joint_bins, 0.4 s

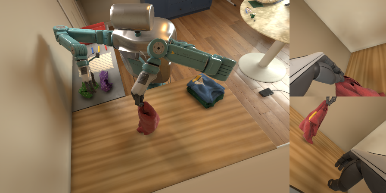R joints 138 65 -103 136 79 -56 47, 479 -165 187, 13 10 -99, 84 53 16, 41, tips 15 19 124, 21 75 125, 4 75 125. L joints 133 51 -76 116 77 -89 60, 545 191 321, 22 -2 -97, -97 9 -23, 0, tips 15 -40 126, 21 -52 126, 6 -48 124. Torso joints 154. Base. Camera 789 379 818, -46 -30 -83, -39 91 -12

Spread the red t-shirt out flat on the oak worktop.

101 114 129 95 142 180 62 111 128 128 128 128 128 128 128 128 128 135 128 134 124 131 123 124 0 128 128 128 128 128 128 128 128 128 128 128 128 128
